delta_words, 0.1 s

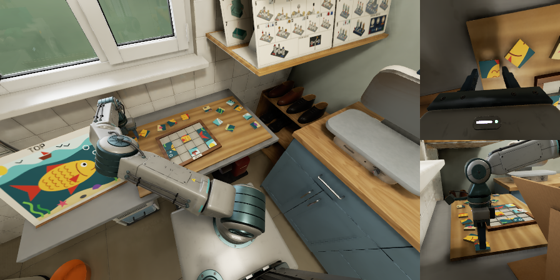R -435 655 519, 0 100 0, 92 0 40, 55. Camera 1538, 0 79 61, 100 0 0

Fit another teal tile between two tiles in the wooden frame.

R down 7 tipaway 0
